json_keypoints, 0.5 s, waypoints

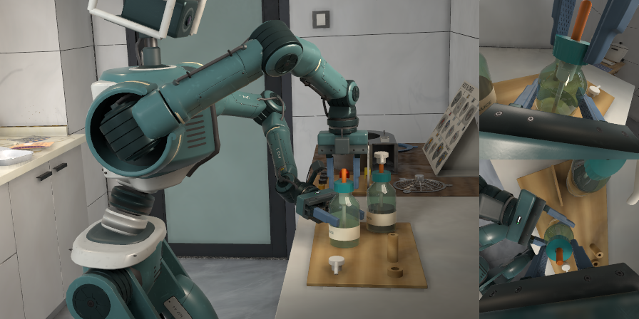R 430 117 156, 1 -1 -100, 100 -3 1, 45. L 437 109 75, 70 -70 -15, -70 -71 1, 69. Base. Camera 463 -1397 557, -17 96 -22, 98 17 -5
{"right": {"points": [429.5, 117.9, 275.9, 398.1, 117.9, 155.6, 462.9, 115.8, 156.2]}, "left": {"points": [353.0, 193.1, 92.9, 405.6, 77.8, 74.8, 468.5, 141.1, 74.3]}, "base": [0.0, 0.0, 0.000]}

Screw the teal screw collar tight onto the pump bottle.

{"right": {"points": [429.8, 118.5, 275.0, 393.2, 118.7, 154.7, 468.0, 116.6, 155.2]}, "left": {"points": [352.1, 192.0, 92.8, 408.0, 79.5, 74.5, 465.9, 138.9, 74.5]}}
